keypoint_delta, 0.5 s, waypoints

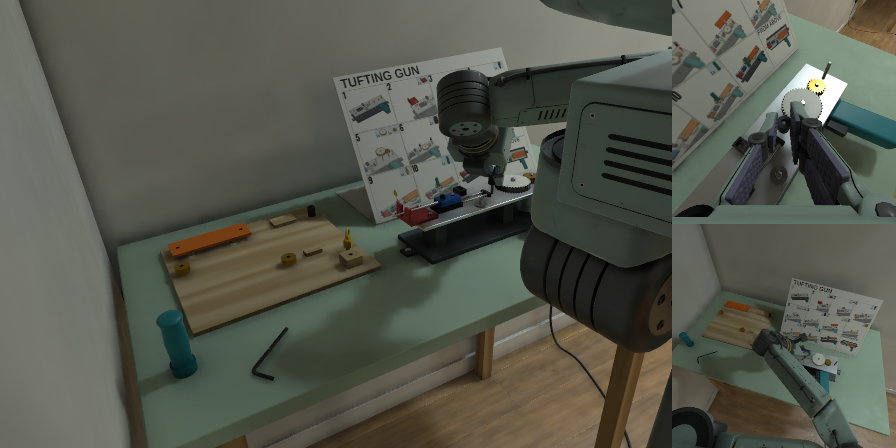R 246 338 813, 37 66 65, 87 -1 -49, 14. Base. Camera 457, -4 46 89, 100 9 0

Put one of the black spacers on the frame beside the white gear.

R501513498510498496486499509 B500500500
